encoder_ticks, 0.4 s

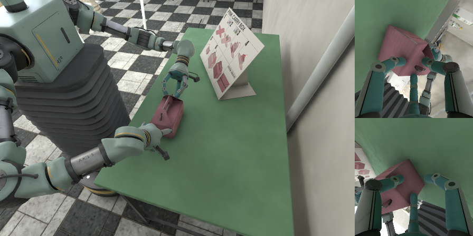R joints 59 58 -68 99 -95 68 -9, 501 -211 851, 12 65 -75, -92 -20 -33, 51, tips 0 -33 146, 29 17 146, -29 17 146. L joints 54 20 -50 72 -95 86 -35, 536 -32 898, -17 -89 -41, 81 -37 45, 40, tips 0 28 146, 24 -14 146, -25 -14 146. Torso joints 333. Base. Camera 657 -609 1438, -12 64 -76, 99 12 -6
2714,2706,1276,3171,969,2822,1942,51,0,-33,146,29,17,146,-29,17,146,2662,2281,1485,2871,963,3028,1655,40,0,28,146,24,-14,146,-25,-14,146,333,0,0,2048

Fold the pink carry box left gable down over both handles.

2713,2709,1277,3171,972,2823,1938,76,0,-52,147,40,24,146,-43,24,146,2661,2282,1484,2869,966,3031,1649,65,0,45,147,38,-22,147,-37,-22,146,333,0,0,2048
